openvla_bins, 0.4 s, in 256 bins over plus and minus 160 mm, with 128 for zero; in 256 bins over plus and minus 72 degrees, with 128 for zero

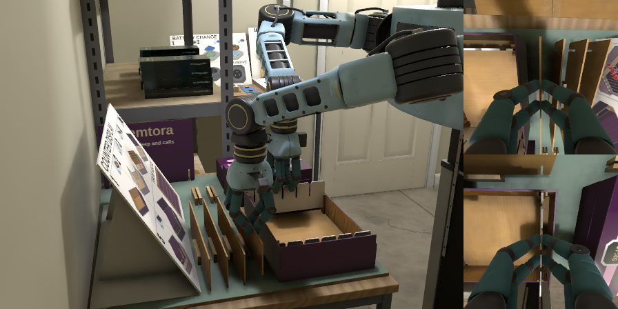R 117 72 1078, 2 94 35, -24 -33 91, 0, tips 19 -6 131, 19 8 130, -19 7 130, -19 -7 130. L 35 133 915, 1 94 34, -97 9 -21, 0, tips 19 6 131, 19 -7 131, -19 -7 131, -19 7 131. Base. Camera 525, -2 -94 -34

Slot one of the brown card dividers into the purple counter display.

126 101 120 128 130 129 23 128 117 130 128 141 131 128 140 131 128 116 131 128 114 123 128 128 128 1 128 128 128 128 129 128 128 128 128 128 128 128 128 128 128
